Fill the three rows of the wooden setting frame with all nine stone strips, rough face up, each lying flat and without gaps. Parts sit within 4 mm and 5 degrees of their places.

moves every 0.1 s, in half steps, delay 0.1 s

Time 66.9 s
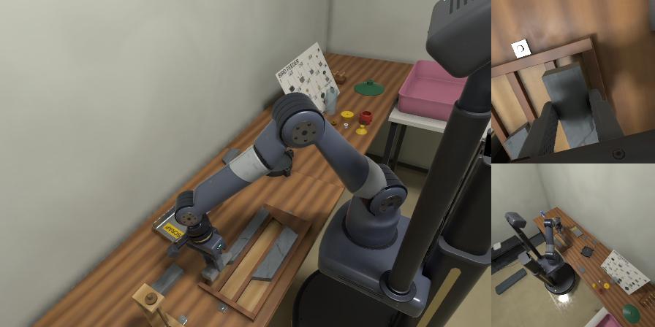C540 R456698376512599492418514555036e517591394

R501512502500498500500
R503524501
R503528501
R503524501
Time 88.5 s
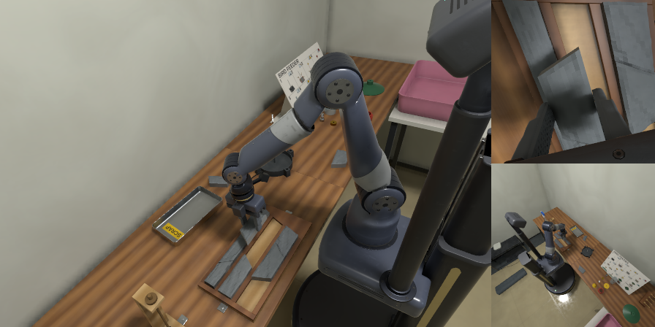C540 R485695401509599495583490445044e538577404

R506520468
R504510488
R502502499
hold
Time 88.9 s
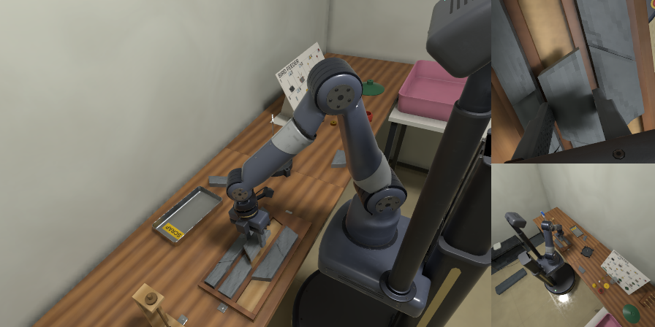C540 R486699395509599494583489445044e537578403

hold
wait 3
R502498503
hold
hold
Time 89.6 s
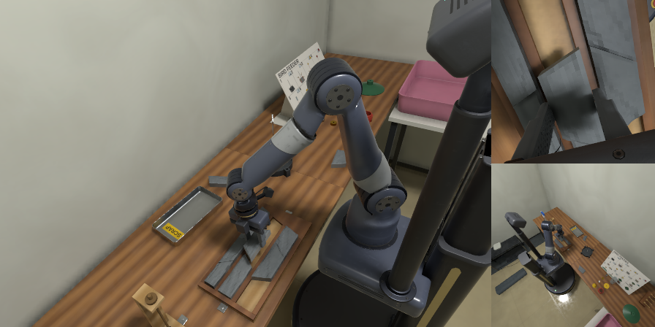C540 R486699395509599494583489445044e537578403

hold
R501510502
R501522502499500498500
R503526501
R500522500
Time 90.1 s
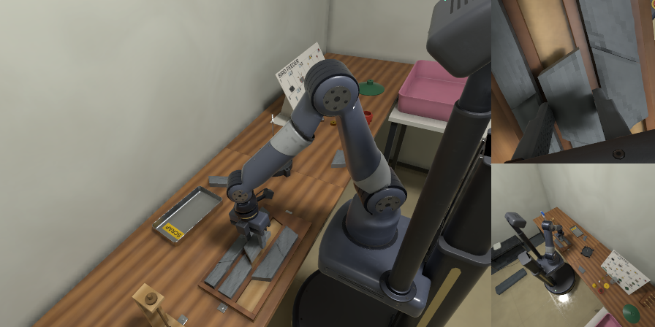C540 R486702395510599493583488445044e533580403

R502518499
R500514500
R499510503
R499504503499500503500
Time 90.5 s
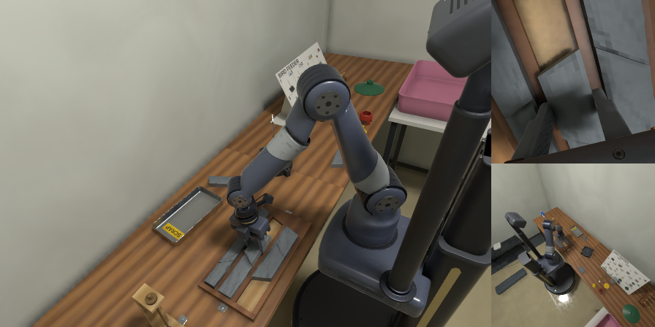C540 R486706395510599493583488445044e530581402

R501502502504500510500
R501504502508500514500
R503508501510500513500
R502508499507500512500
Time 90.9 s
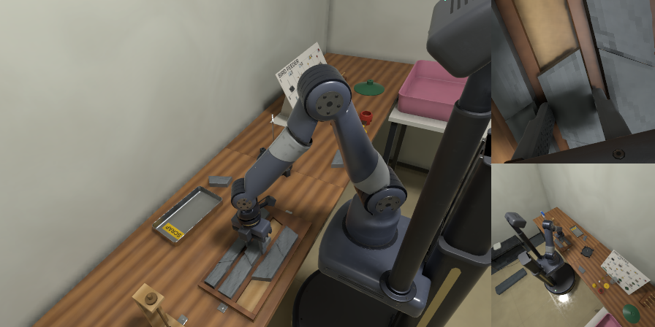C540 R486708395503600497583496445044e532580401

R502504499
R502498499501500502500
hold
hold
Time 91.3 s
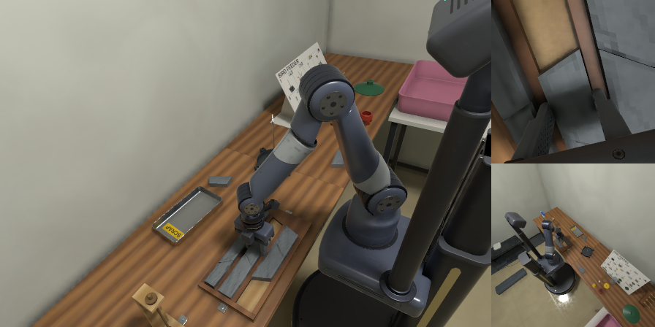C540 R486709395499600500583500445044e532580400

R501500502500500500510
R501500502500500500505
hold
hold
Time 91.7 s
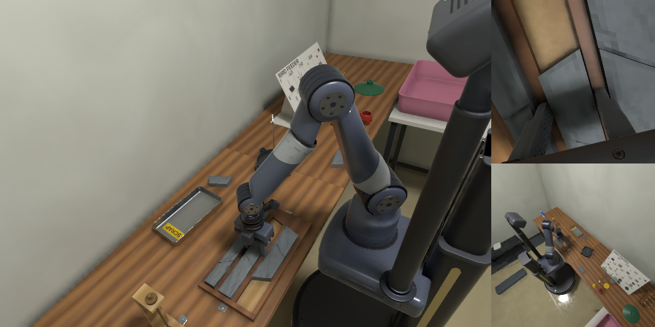C540 R486709395499600500583500445049e532580400

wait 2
R503484501
R500468504
R494456520500502500500
R483450541500506500513
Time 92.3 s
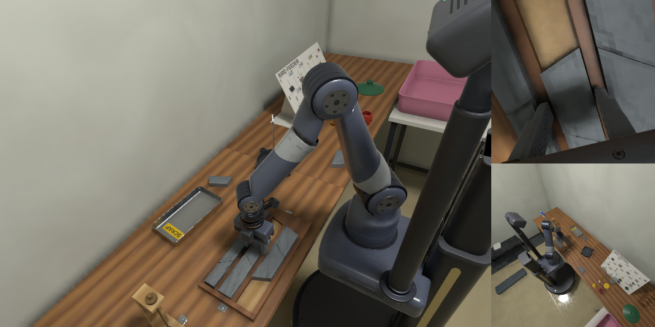C540 R486705396499600500583500445049e536578402

R473454566500516500500
R464464587500526500500
R461474594500534500500
R460480595500538500500
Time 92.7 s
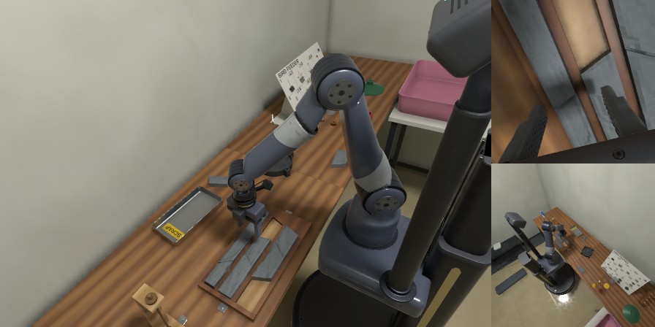C540 R479696411500600500574500433062e538578409

R460486592500538500500
R460490595502538499500
R461494594503538501500
R461498594503540501500
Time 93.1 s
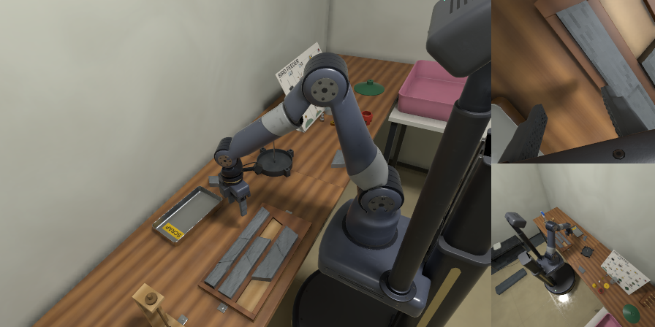C540 R470693431500600500552500415062e532581417

R461502594500540500500
R460506592500538500500
R460510592501538502500
R460514592503538501500
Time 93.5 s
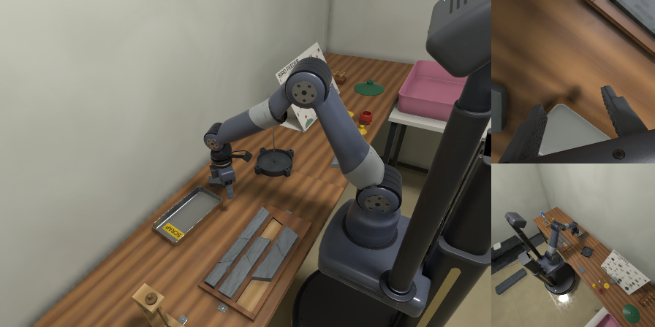C540 R461694451500600500525500403062e524588427

R462518591500538500500
R463524589500536500500
R465532585501532502500
R471540574503526501500
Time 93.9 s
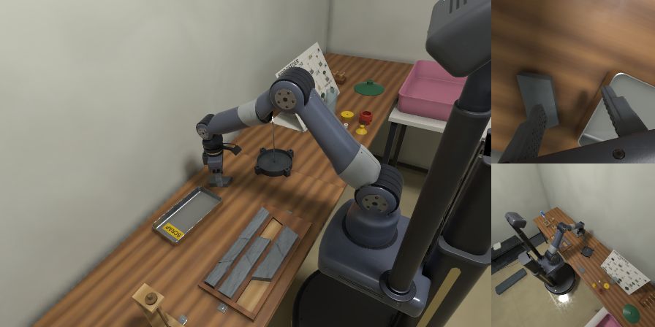C540 R453699471500600499497499400062e516600438

R483536548501514502500
R492530521500504500500
R497516507
hold
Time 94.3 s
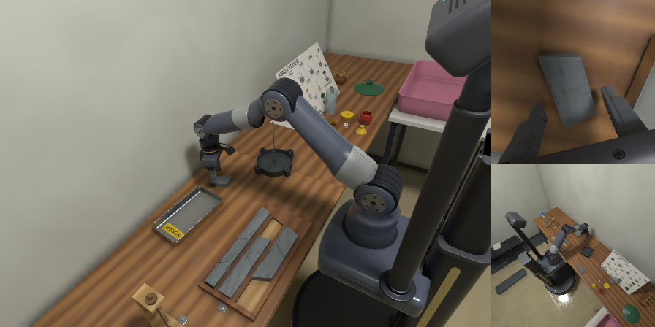C540 R449706480500600500487500401062e512607443

R502498499501500502500
hold
hold
hold
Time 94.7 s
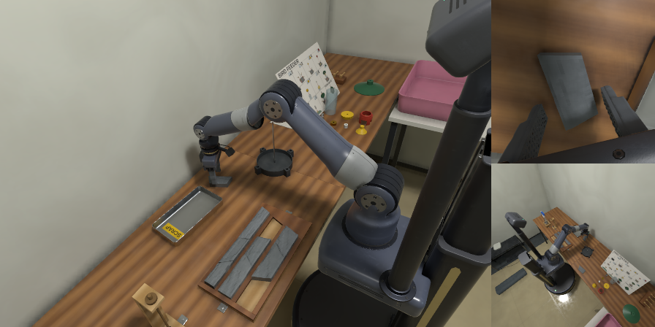C540 R449706480500600500487500401062e512607443

hold
hold
R503498498
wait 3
R504502500
R509508499
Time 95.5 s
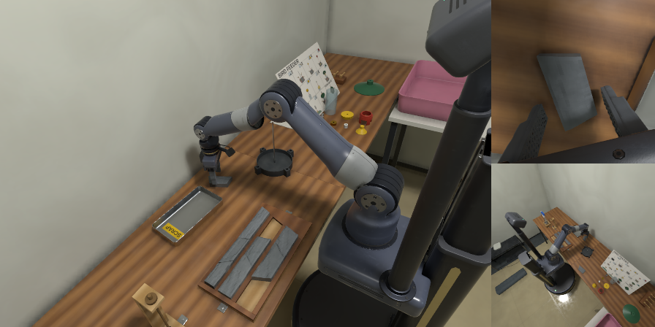C540 R449706480500600500487500401062e512606443

R512516500
R512520500500500500492
R509518499
R506512499
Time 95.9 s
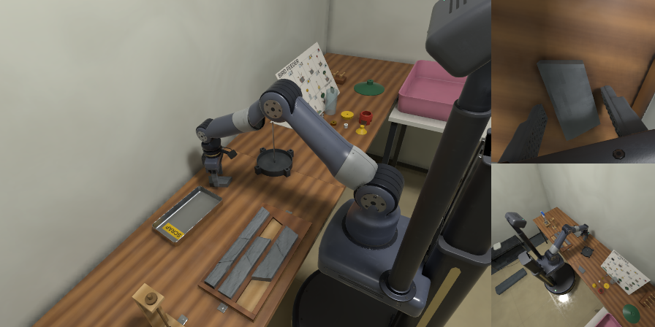C540 R451710480500600500488500401055e512607443

hold
R502500499
R500498500500500500460
R500500500500500500460
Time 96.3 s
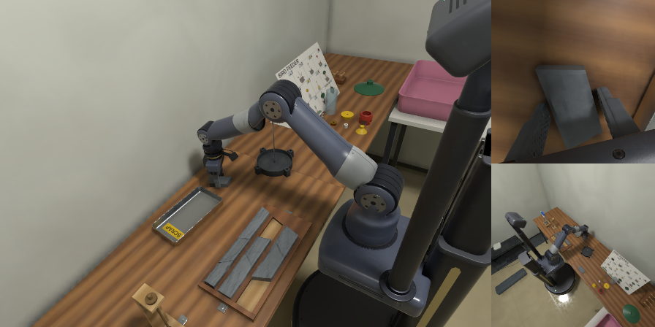C540 R451711480500600500488500401054e512607444

R503500501500500500460
R503500501500500500490
R503500501500500500490
R503500501500500500490
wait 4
R502486499
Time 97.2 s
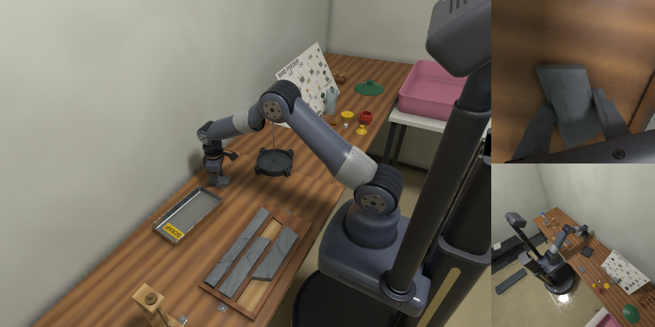C540 R451711480500600500488500401044e512607444

R503470498
R511446484501496502500
R525430468501490502500
R538430451503480501500
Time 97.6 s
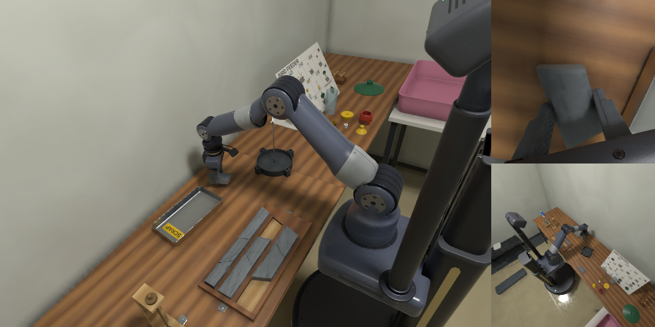C540 R454702476500600501491501400044e516600440

R545444440503470498500
R548458433503464498500
R551468431503462501500
R553474433504464502500
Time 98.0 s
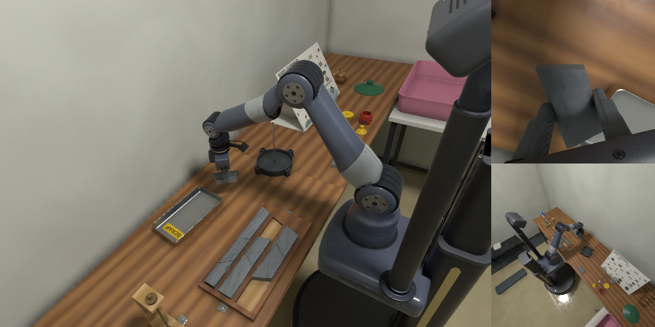C540 R464692462499600504516504401044e527587429

R553480430503464501500
R553484430503464501500
R553490430504462502500
R554494427504462502500
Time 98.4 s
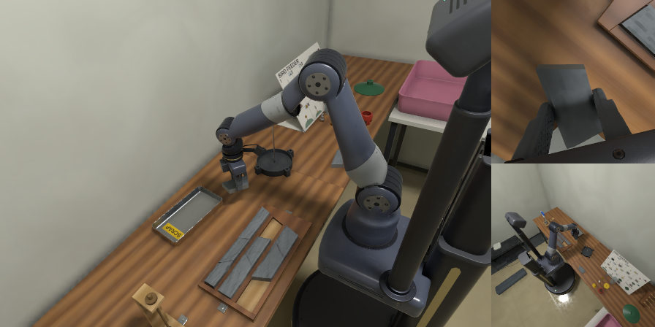C540 R473690449497600506539507408044e535580422

R554498427503464501500
R552502428503464501500
R552506428502464503500
R552508428502464503500
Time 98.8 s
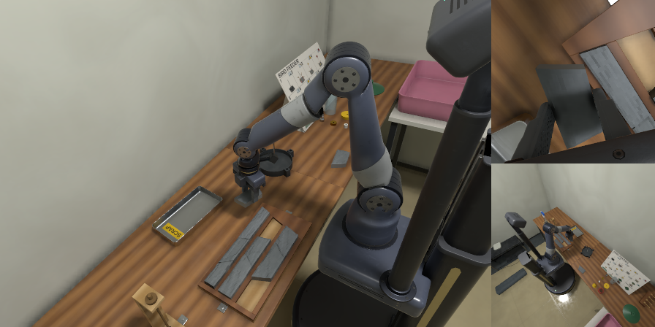C540 R484690433494600508563510423044e546575414

R553512430502464503500
R551520431501468502500
R547524436501476502500
R530524458501486502500
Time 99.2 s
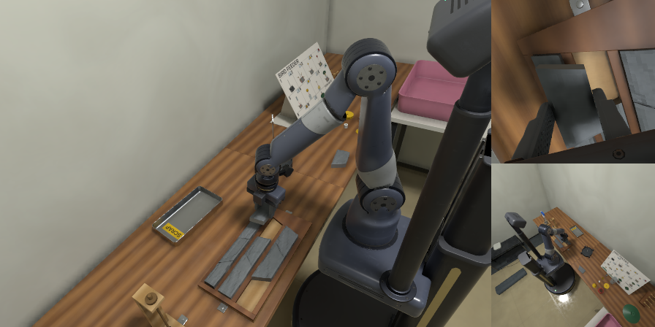C540 R495694418490599507580513441044e555572408

R517522478
R507514493
hold
hold
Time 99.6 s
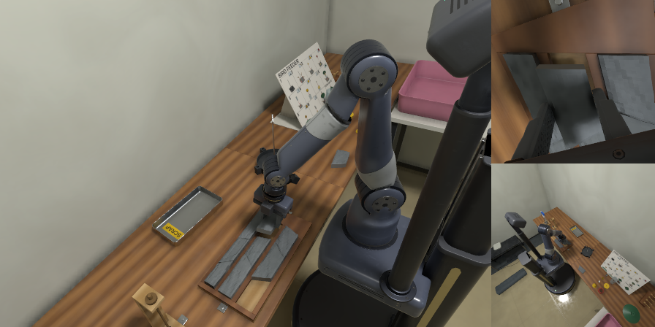C540 R499698413489599507582513445044e554572406

hold
hold
hold
R499498503
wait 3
R504514502
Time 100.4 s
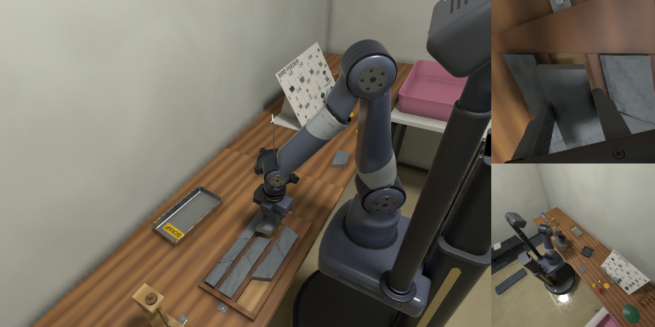C540 R499698413489599507582513445044e554572406

R505528504500498500500
R502530503
R501524502
R503520501
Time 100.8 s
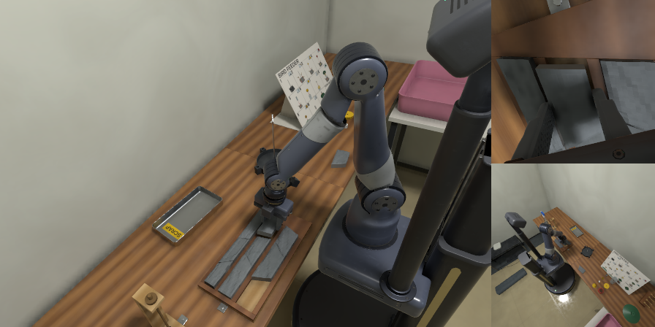C540 R499704414489599507583513445044e548574407

R502516499
R502510499
R504504500499500498500
R503504501496500493500
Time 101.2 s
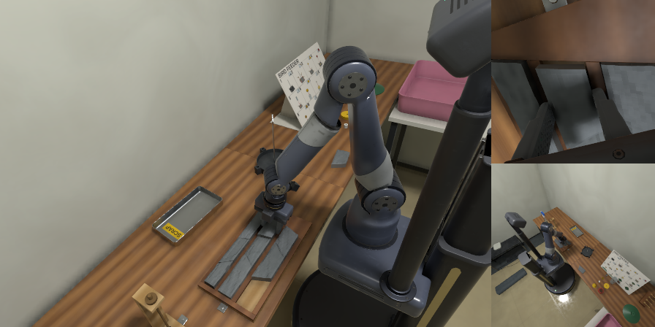C540 R499707414489599507583513445044e545575407

R500506500490500487500
R499508503489500486500
R499506503491500489500
R499502503
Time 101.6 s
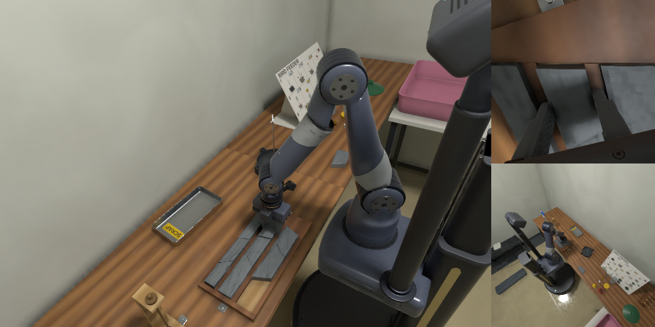C540 R499709414497600502583504445044e541576409

hold
hold
R500502500500500500510
R500502500500500500505
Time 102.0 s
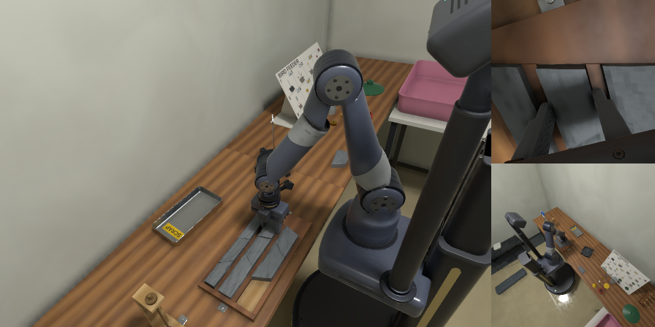C540 R499709414499600500583501445044e539577409

hold
hold
hold
hold
R501486502
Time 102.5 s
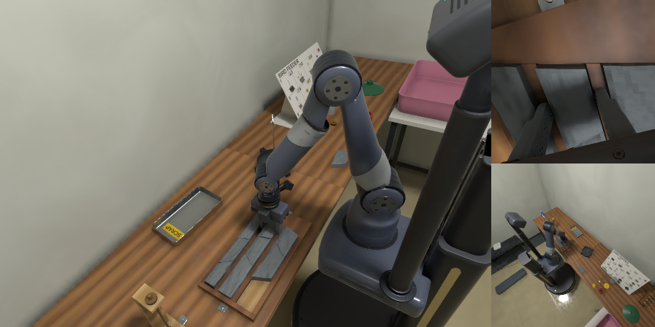C540 R499709414499600500583501445049e539577410

R504470502
R513458513
R526454527500500500521
R545466550500498500500
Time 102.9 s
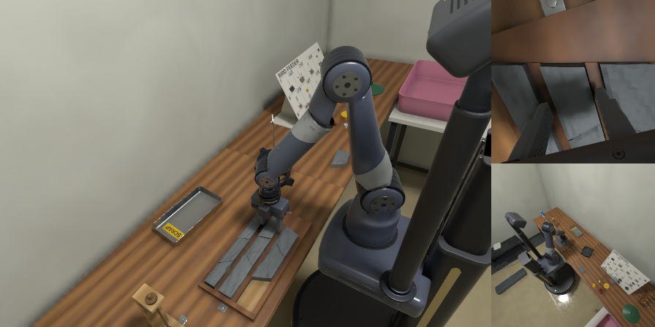C540 R500702416499600500583501445049e549573409

R563482569
R572494580500496500500
R576498582
R576500582502496499500
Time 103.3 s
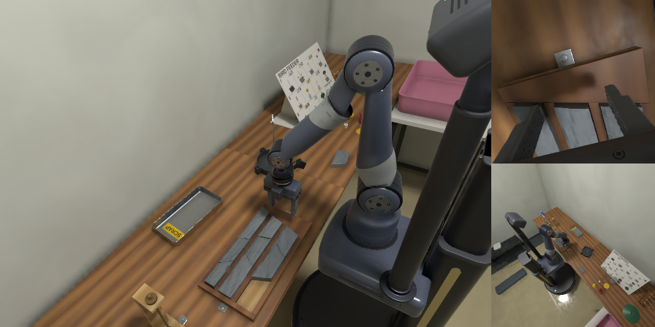C540 R514699431499600499585501447070e560571413

R576500582502494499500
R576500585
R577502584501496497500
R577502584501494497500
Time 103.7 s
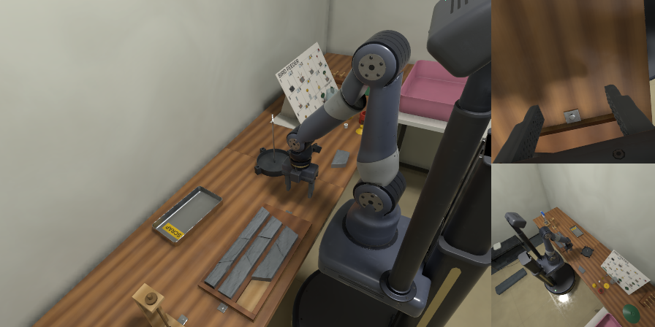C540 R530699448499600500586501449070e565571417

R575502583502494499500
R576504585502496499500
R578504586502496499500
R577504584502496499500
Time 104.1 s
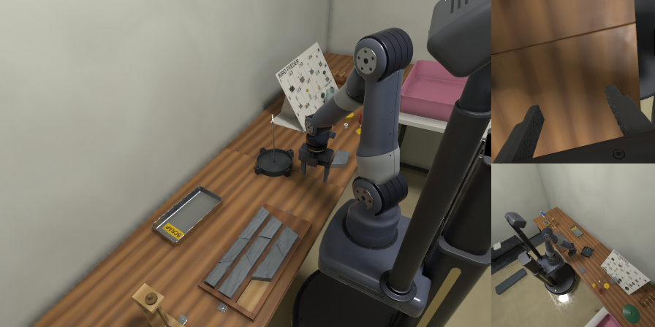C540 R546699466499600499588500452070e567572424

R577506584502496499500
R575510583501494497500
R575512583
R569516578502496499500
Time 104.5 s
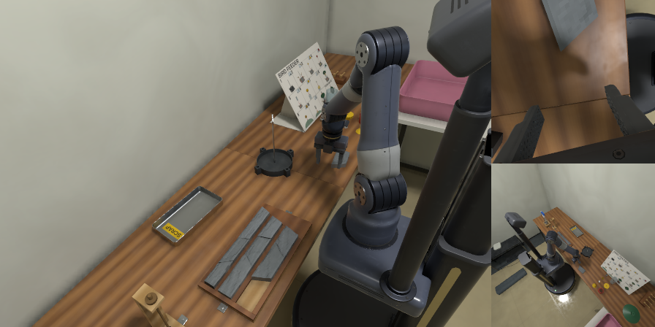C540 R562701484500600499590500455070e571575437

R562522567
R544526548
R524524528
R509512511
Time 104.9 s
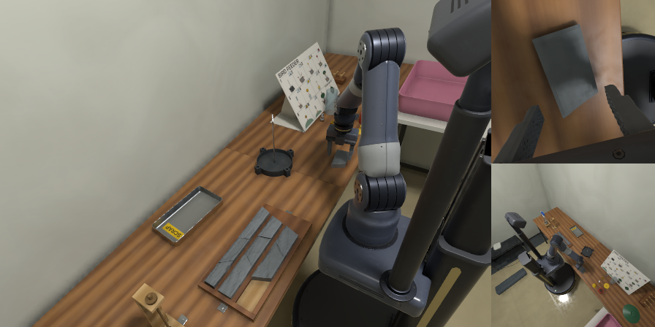C540 R573705496499600500590500457070e575579445

hold
R500500500
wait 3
R499500498
hold
hold
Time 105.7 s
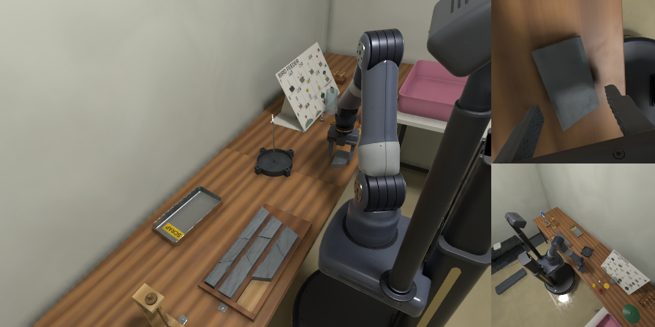C540 R574706497500600500590500457070e575580448

hold
R502502503
R505508509
R508518514500498500500
R510524517500498500492
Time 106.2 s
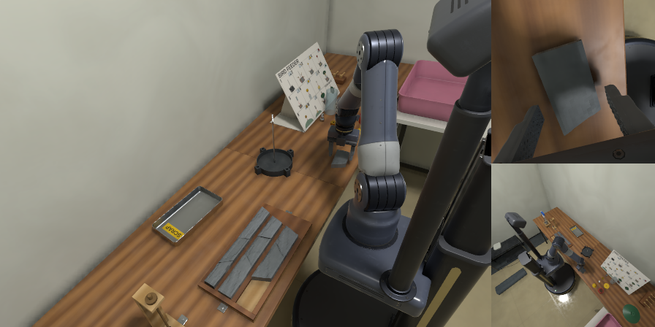C540 R575708499500600500590500457070e575581450

R508520514
R503516505
R500508500500500500500
hold
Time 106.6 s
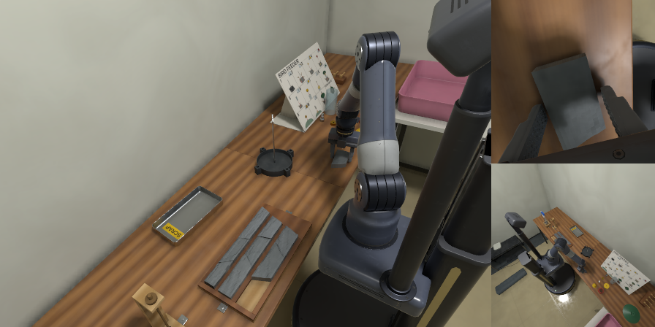C540 R576712501500600500590500457062e576584454

hold
R500498500500500500460
R500498500500500500460
R500500500500500500460
R500500500500500500460
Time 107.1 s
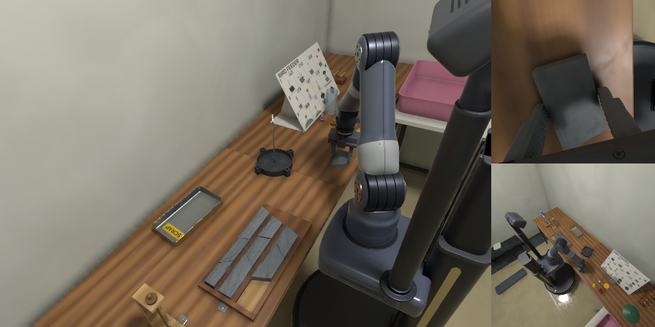C540 R576712501500600500590500457052e576584454

R500500500500500500490
R500500500500500500490
R500500500500500500490
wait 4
R499486498
R497470495
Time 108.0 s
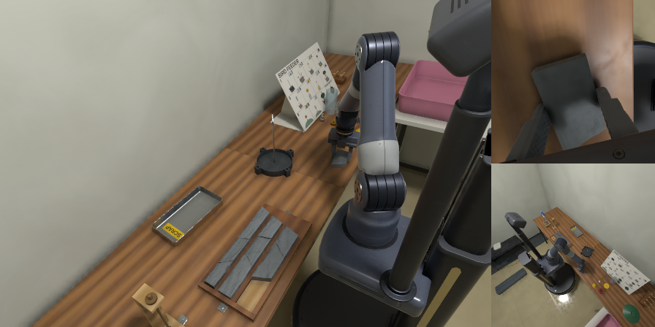C540 R576712501500600500590500457052e576584454

R484452474500496500500
R469440453500492500500
R455444434500480500500
R451456427501470502500
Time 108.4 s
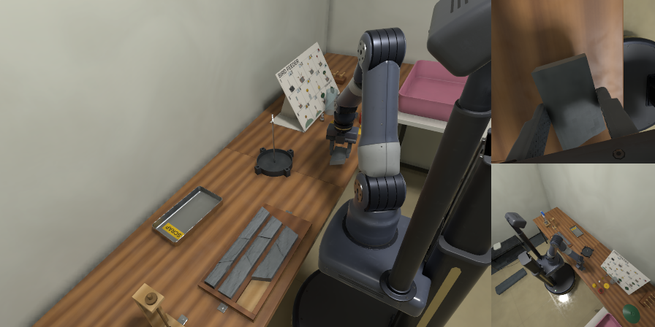C540 R570700492500600500594500465052e573576439

R454470432499464503500
R460478438499462503500
R463482443499462503500
R465484446499462503500
